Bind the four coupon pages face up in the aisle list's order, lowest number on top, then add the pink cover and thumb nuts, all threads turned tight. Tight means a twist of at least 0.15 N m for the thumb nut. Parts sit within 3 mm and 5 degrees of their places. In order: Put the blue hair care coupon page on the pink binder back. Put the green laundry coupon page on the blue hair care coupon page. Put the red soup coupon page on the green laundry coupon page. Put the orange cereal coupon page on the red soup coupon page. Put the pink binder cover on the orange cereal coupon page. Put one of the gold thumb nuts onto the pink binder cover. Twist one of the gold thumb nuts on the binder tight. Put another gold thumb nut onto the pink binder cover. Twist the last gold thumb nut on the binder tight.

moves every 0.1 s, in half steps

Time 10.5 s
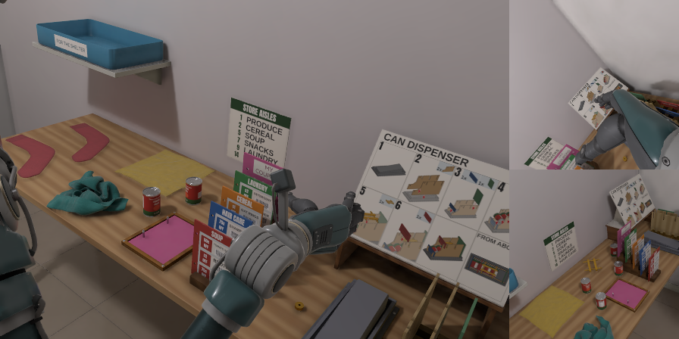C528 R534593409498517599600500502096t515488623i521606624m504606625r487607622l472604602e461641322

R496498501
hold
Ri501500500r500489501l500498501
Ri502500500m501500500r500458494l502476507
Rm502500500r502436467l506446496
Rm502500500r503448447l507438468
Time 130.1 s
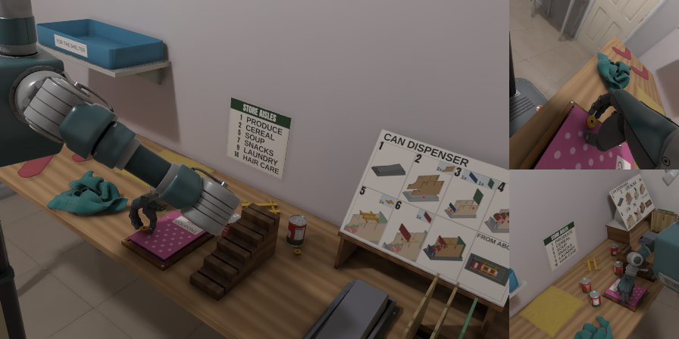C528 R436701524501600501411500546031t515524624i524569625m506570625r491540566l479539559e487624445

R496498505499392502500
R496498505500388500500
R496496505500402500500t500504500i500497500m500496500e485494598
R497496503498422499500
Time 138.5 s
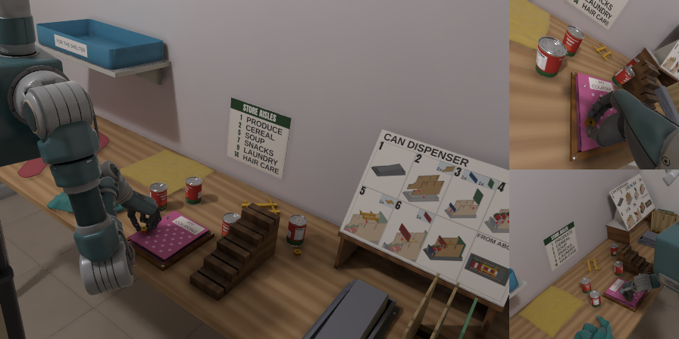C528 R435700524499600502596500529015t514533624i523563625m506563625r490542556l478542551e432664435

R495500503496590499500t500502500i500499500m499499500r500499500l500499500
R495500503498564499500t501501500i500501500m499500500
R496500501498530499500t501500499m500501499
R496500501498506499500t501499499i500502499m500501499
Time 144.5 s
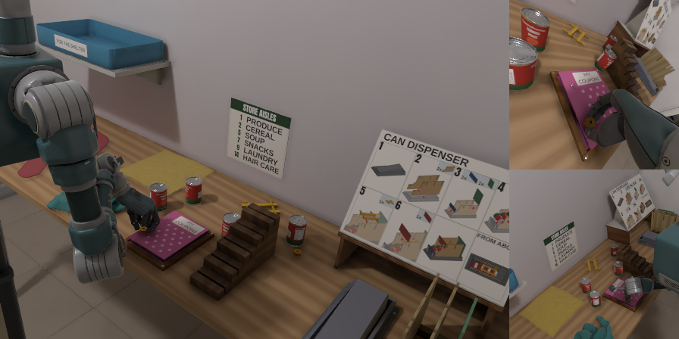C528 R435700524500600501600500500020t514530625i524566625m506566625r490542559l478541553e428665443

R498500499500472500500
R498500499500450500500t500497500i500501500r500500502l500500502
R501500498500426500500r500500503l501498503e581472447
R501500498502406499500t500498500r500501503l501498503
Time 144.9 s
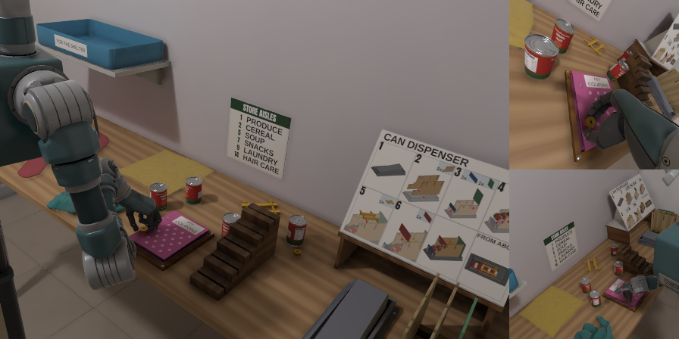C528 R435700524500600501594500534026t515527625i524568625m506568625r490542560l478540555e438662436

R501500498502394501500r500500502l501499503e618440441
R500500500502392501500r500500502
R500500500502392501500t500499500l500500502
R498500499502392501500r500500502l500500502e609410484
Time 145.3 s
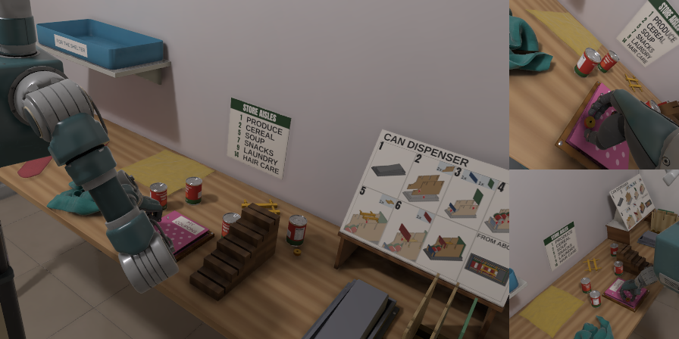C528 R435701523500600501542499591027t515526625i524568625m506568625r490542563l479539558e461649426

R499498502500392500500r500499501
R501498502499392502500r500499501
R501498502501400502500r500499501
R501498502501410502500
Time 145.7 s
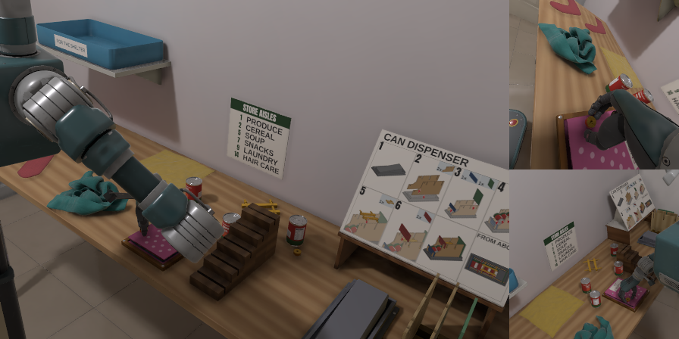C528 R436701524501600501467500594027t515526625i524568625m506568625r490541565l478539559e482630432

R499498502501418502500r500499501
R501498504499424502500
R501498502500428500500
R499498504500424500500
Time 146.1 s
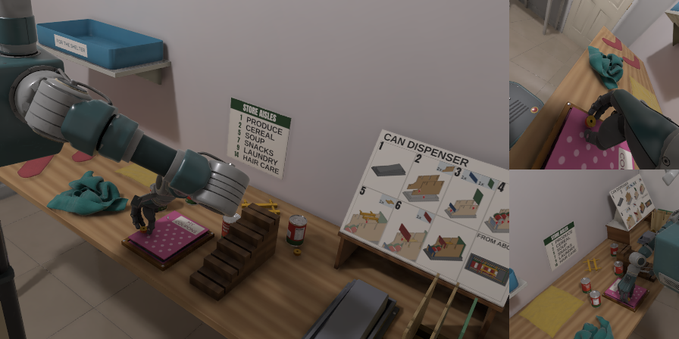C528 R436701524500600501421500562027t515526625i524568625m506568625r490540566l479539559e492615448

R497498503500416500500
R495498503500408500500
R495498503502400501500
R495498503500398500500t500503500i500497500m500497500e480504590
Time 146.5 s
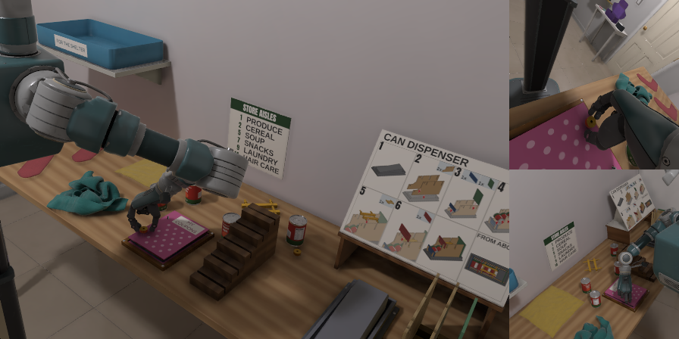C528 R436701524500600502400500500027t515526625i524568625m506568625r490540566l479539559e491615463

R497498503500412500500t500506500i500495500m500495500
R498498501500432500500m500495500
R498500499500462500500t500505500i499500500m500498500
Rt500505500m500501500
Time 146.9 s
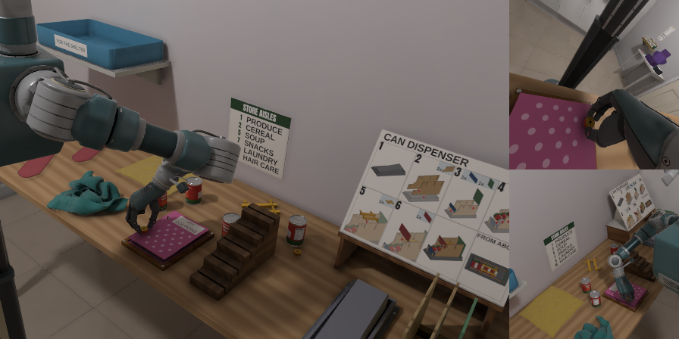C528 R435700525499600501412500452018t515531625i524565626m506564626r490540566l479539559e487615475

Rt501503499i499497499m500498499
Rt501509497i499492498m500493498r500500498l500500499
R496500499498504499500t502516494i499488497m500489496r500500497l501500497
R498502499498524499500t502518494i499488497m500489496e507496483
